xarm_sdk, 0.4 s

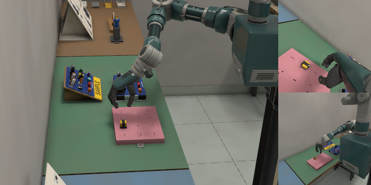R 528 -32 85, 0 -1 -100, 100 6 0, 33, tips 15 23 124, 23 71 125, 6 71 125, -10 40 66, -21 39 59. Base. Camera 576 1558 954, -6 -89 -46, -100 6 3
arm.set_servo_cartesian([528.2, -32.4, 84.8, -179.9, 0.3, 93.4])
arm.set_gripper_position(295)
arm.move_thumb(14.9, 22.6, 124.1)
arm.move_index(23.4, 70.6, 125.0)
arm.move_middle(6.3, 71.3, 124.6)
arm.move_ring(-9.6, 40.2, 65.7)
arm.move_little(-21.4, 39.2, 59.5)
base.move(0.0, 0.0, 0.0)

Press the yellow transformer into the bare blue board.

arm.set_servo_cartesian([527.0, 29.9, 68.4, -180.0, 0.2, 93.4])
arm.set_gripper_position(297)
arm.move_thumb(15.1, 22.4, 124.2)
arm.move_index(23.4, 70.2, 125.0)
arm.move_middle(6.3, 71.4, 124.5)
arm.move_ring(-9.7, 39.8, 65.2)
arm.move_little(-21.1, 39.3, 59.1)
base.move(0.0, -0.1, 0.0)
